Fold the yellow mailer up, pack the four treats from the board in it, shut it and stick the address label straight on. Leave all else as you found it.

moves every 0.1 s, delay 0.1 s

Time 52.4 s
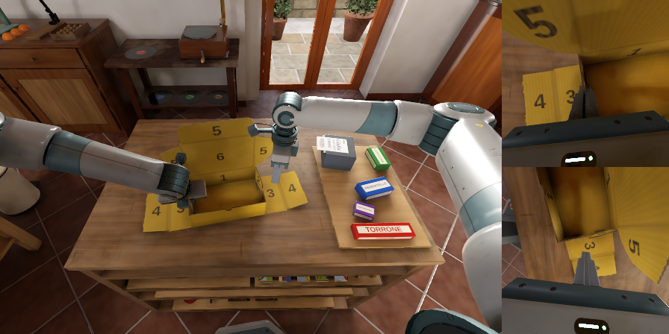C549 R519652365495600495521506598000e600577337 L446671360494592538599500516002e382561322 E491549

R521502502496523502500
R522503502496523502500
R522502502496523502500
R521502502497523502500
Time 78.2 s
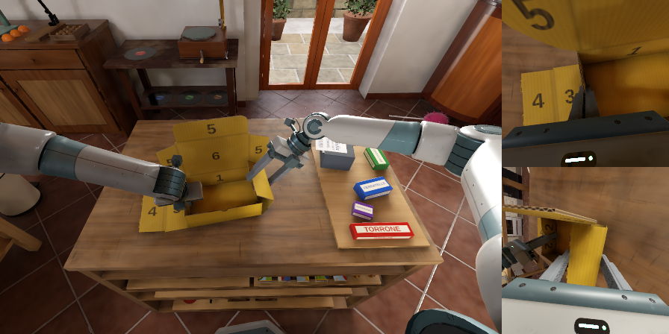C549 R503655367441580490579560513072e612584328 L443672360493592539599500517002e378563321 E491549

R486517497503500488490
R489512497501500494490
hold
hold
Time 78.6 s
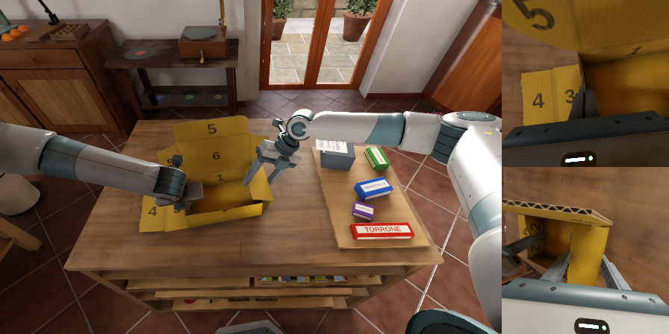C549 R501659367455589492587546515070e605580333 L443672360493592539599500517002e379563320 E491549

hold
hold
hold
R496500499499500504522
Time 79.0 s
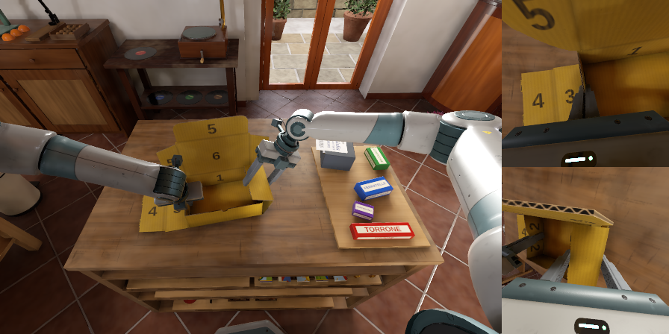C549 R501659367455589492587546515070e604579334 L443672360493592539599500517002e379563320 E491549

R500497500499500505500
R509490502498500509500
R518481503497500514500
R528472505496500519500
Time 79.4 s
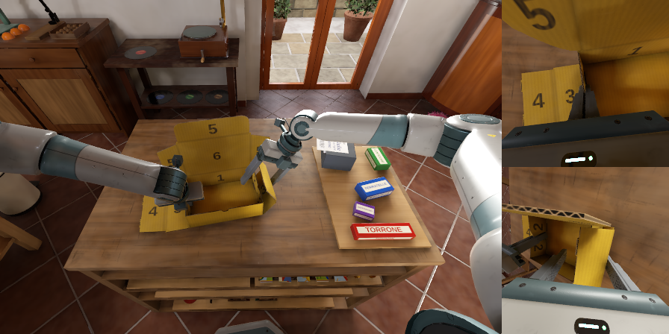C549 R502657366449586491585551515092e607580332 L444672359493592539599500517002e379563320 E491549

R536467507496500520500
R540468508497500517500
R538475508498500512460e529498477
R529489506
